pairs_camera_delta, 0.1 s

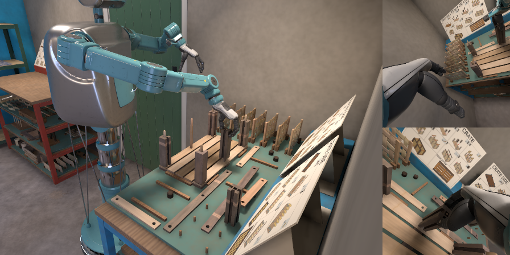R 158 21 1078, -2 90 44, 80 28 -53, 24, tips 15 27 124, 21 65 125, 4 66 125. L -3 -315 1359, -2 91 42, -99 -7 11, 96, tips 15 12 123, 21 -106 124, 4 -106 125. Base. Camera 655, 2 -90 -43

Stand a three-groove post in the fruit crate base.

R: position x=-1 y=+16 z=+9 rotation rx=+0.1 ry=+0.1 rz=-0.2 grip=-15 thumb thumb_x=+1 thumb_y=+9 thumb_z=-2 index index_x=-1 index_y=-7 index_z=-2 middle middle_x=+0 middle_y=-2 middle_z=-1 | L: position x=+0 y=+0 z=+0 index index_x=+0 index_y=+0 index_z=+0 | base forward=+0 left=+0 turn_left=+0.0
